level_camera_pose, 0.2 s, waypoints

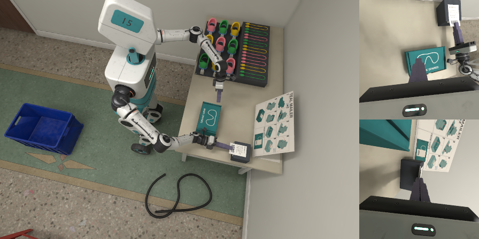R 368 1298 386, 96 17 -22, 17 -99 -3, 0. L 294 1198 695, 9 93 -37, -23 -34 -91, 0. Base. Camera 2159, 2 91 42, 100 -2 0
R592825347596517478517401497000 L574799424509593463477466409000 B500500500

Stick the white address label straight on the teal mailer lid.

R592825347596518478517402497000 L574800424
